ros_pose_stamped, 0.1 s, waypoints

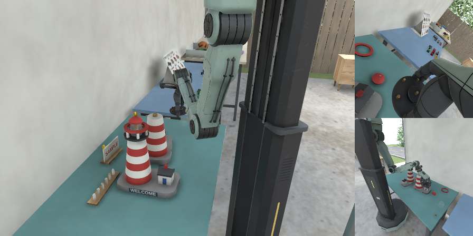R 32 -580 206, 0 -1 -100, -40 -92 1, 99, tips 19 -1 149, 31 118 151, 8 116 150, -13 51 67. Base. Camera 475 758 810, -28 -86 -42, -95 30 1
pose: {position: {x: 0.0318, y: -0.5796, z: 0.2061}, orientation: {x: 0.979, y: -0.203, z: 0.002, w: 0.006}}
gripper: {position: 0.0990}
thumb: {thumb_x: 0.0194, thumb_y: -0.0013, thumb_z: 0.1490}
index: {index_x: 0.0308, index_y: 0.1180, index_z: 0.1513}
middle: {middle_x: 0.0079, middle_y: 0.1156, middle_z: 0.1499}
ring: {ring_x: -0.0135, ring_y: 0.0510, ring_z: 0.0672}
base: {forward: 0.0000, left: 0.0000, turn_left: 0.000}

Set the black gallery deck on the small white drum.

pose: {position: {x: 0.0820, y: -0.5492, z: 0.2540}, orientation: {x: 0.977, y: -0.214, z: 0.006, w: 0.000}}
gripper: {position: 0.0853}
thumb: {thumb_x: 0.0190, thumb_y: 0.0143, thumb_z: 0.1501}
index: {index_x: 0.0298, index_y: 0.1140, index_z: 0.1529}
middle: {middle_x: 0.0080, middle_y: 0.1047, middle_z: 0.1498}
ring: {ring_x: -0.0134, ring_y: 0.0510, ring_z: 0.0672}
